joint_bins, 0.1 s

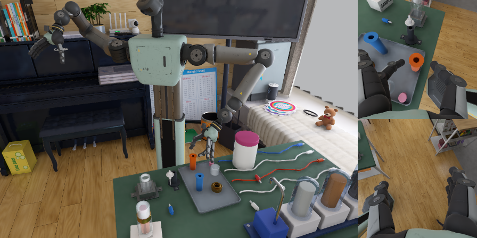R joints 69 123 -22 131 -77 24 -167, 359 -491 544, 68 -6 -73, 18 -95 24, 126, tips 0 -75 145, 23 74 147, 0 74 147, -23 74 147. L joints 11 94 -67 127 7 -1 147, 398 291 114, 56 -53 -63, -69 -73 0, 55, tips 0 38 145, 23 -101 131, 0 -35 147, -23 -101 131. Torso joints 921. Base. Camera 1361 438 838, -85 -21 -48, -23 97 -1

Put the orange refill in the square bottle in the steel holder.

128 128 128 128 128 128 128 255 128 128 128 128 128 128 128 128 128 128 128 128 129 122 129 125 125 126 127 93 128 126 128 128 130 129 128 132 127 128 130 129 128 128 128 128
